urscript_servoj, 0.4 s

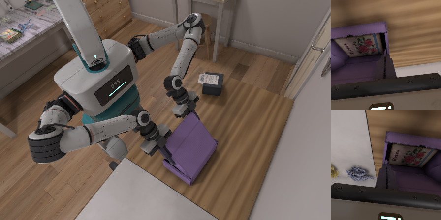R joints 125 21 -122 116 -102 60 98, 503 -74 910, 53 0 -85, 1 100 1, 2. L joints 117 36 -115 121 -109 69 91, 501 133 911, 53 0 -85, -2 100 -2, 2. Torso joints 280. Base. Camera 739 -297 1728, -43 41 -81, 78 62 -10
servoj([2.1786, 0.3631, -2.1371, 2.0187, -1.7801, 1.0537, 1.7114]) # right
rq_move(250) # right
servoj([2.0417, 0.6350, -2.0038, 2.1189, -1.9022, 1.2023, 1.5913]) # left
rq_move(250) # left
set_torso([0.280])
set_base([0.000, 0.000, 0.0000])

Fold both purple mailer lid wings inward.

servoj([2.1771, 0.3621, -2.1450, 2.0452, -1.8223, 1.0510, 1.7522]) # right
rq_move(224) # right
servoj([2.0387, 0.6347, -2.0107, 2.1350, -1.9304, 1.2041, 1.6081]) # left
rq_move(249) # left
